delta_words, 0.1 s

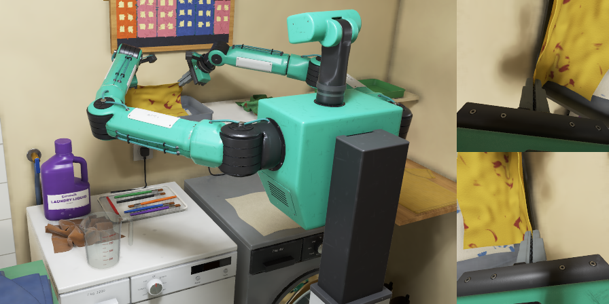R -151 547 2032, -67 64 38, -34 -71 61, 2. L -347 543 1933, -19 68 71, 32 72 -61, 2. Base. Camera 991, 2 38 93, 100 -5 0

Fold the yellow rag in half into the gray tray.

R right 6 down 8 near 13 tipnear 3 tipright 1 close 2 L right 4 down 7 near 9 tipnear 3 tipright 1 close 2 B500500500
